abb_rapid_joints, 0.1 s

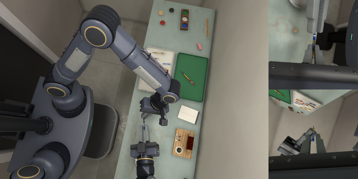R joints 1 52 14 98 53 52 -156, 437 89 189, -20 92 -34, -86 -33 -39, 13. L joints 8 34 11 95 -2 68 105, 429 143 178, -28 -39 -88, -94 -8 34, 6. Torso joints 540. Camera 395 73 982, -5 22 -98, 98 21 0
T_ROB_R: MoveAbsJ [0.6,51.7,14.3,97.9,52.9,51.9,-156.3], vmax, fine, tool0;
T_ROB_R: g_MoveTo 12.9;
T_ROB_L: MoveAbsJ [7.6,33.7,11.0,95.2,-1.7,67.8,104.6], vmax, fine, tool0;
T_ROB_L: g_MoveTo 5.7;
Set_torso [539.7];

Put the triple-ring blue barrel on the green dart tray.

T_ROB_R: MoveAbsJ [0.5,51.8,14.3,97.7,52.9,51.9,-156.2], vmax, fine, tool0;
T_ROB_R: g_MoveTo 0.0;
T_ROB_L: MoveAbsJ [7.6,33.6,11.0,95.2,-1.7,67.8,104.6], vmax, fine, tool0;
T_ROB_L: g_MoveTo 0.0;
